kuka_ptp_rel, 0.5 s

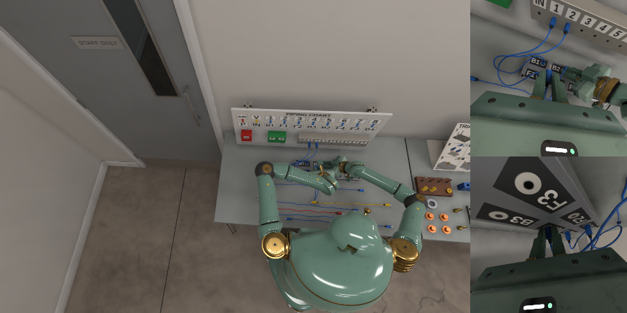R joints 71 35 -84 92 80 -40 7, 564 -43 45, 37 63 -68, -86 51 0, 13. L joints 103 15 -100 118 89 -117 -30, 483 26 179, 67 8 -74, 12 -99 0, 13. Torso joints 322. Base. Camera -48 295 1520, 39 11 -91, 9 -99 -8

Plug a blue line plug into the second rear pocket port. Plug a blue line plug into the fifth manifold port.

R: PTP_REL {A1 0.07, A2 0.09, A3 -0.02, A4 0.05, A5 0.35, A6 -0.08, A7 -0.19}
R: GRIP(26.5)
L: PTP_REL {A1 0.06, A2 -0.09, A3 -0.03, A4 0.06, A5 0.10, A6 -0.10, A7 0.17}
L: GRIP(0.2)
